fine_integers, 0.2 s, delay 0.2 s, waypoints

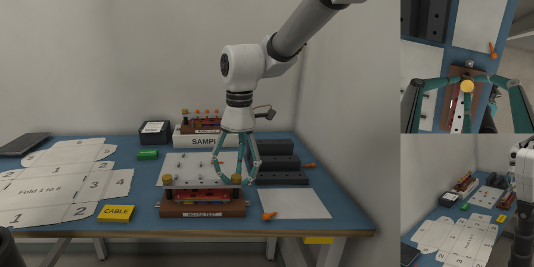R 282 -468 82, -1 0 -100, -97 24 0, 33, tips 0 -23 200, 20 11 200, -20 12 200. Base. Camera -218 -435 435, 91 11 -41, 10 -99 -4
28192,-46764,8241,19398,-24651,-36,3341,0,-2315,19990,1966,1113,19953,-2048,1168,19990,0,0,0

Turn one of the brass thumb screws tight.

28215,-46799,8301,29231,-11520,13,3221,0,-2308,19993,1928,1060,19946,-1993,1169,19940,-9,-12,-8
